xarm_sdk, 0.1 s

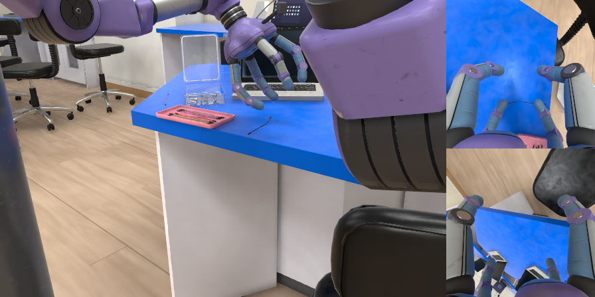R 679 -365 961, 52 -9 -85, -13 98 -18, 195, tips 0 -110 179, 109 0 179, 0 109 179, -109 0 179. L 725 64 853, 9 -58 -81, -61 -67 42, 100, tips 0 60 180, 60 0 180, 0 -60 179, -61 0 180. Camera -104 -419 1078, 73 58 -36, 61 -79 -4
right.set_servo_cartesian([679.1, -364.7, 961.2, -168.0, 29.9, -166.6])
right.set_gripper_position(850)
right.move_thumb(0.0, -109.6, 178.9)
right.move_index(109.4, 0.0, 179.0)
right.move_middle(0.0, 109.4, 179.0)
right.move_ring(-109.4, 0.0, 179.0)
left.set_servo_cartesian([724.7, 63.8, 853.0, 152.8, -24.5, -30.1])
left.set_gripper_position(436)
left.move_thumb(0.0, 60.0, 179.7)
left.move_index(60.0, 0.3, 179.7)
left.move_middle(-0.4, -59.9, 179.5)
left.move_ring(-60.8, 0.1, 179.8)

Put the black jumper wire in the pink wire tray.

right.move_index(109.3, 0.0, 179.0)
right.move_ring(-109.3, 0.0, 179.0)
left.set_servo_cartesian([724.7, 63.9, 852.9, 152.8, -24.5, -30.1])
left.set_gripper_position(724)
left.move_thumb(0.0, 98.4, 181.9)
left.move_index(120.5, 0.3, 173.9)
left.move_middle(-0.4, -96.2, 181.7)
left.move_ring(-126.4, 0.1, 169.9)
